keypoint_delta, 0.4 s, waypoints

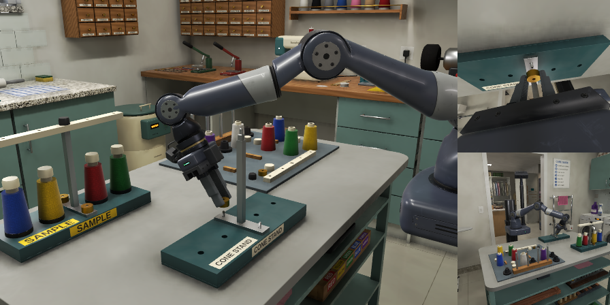R -19 387 875, 47 86 -20, 40 0 92, 27. Base. Camera 1274, 0 31 95, 100 1 0

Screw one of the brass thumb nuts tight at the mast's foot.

R501509501511499524490499475 B500500500
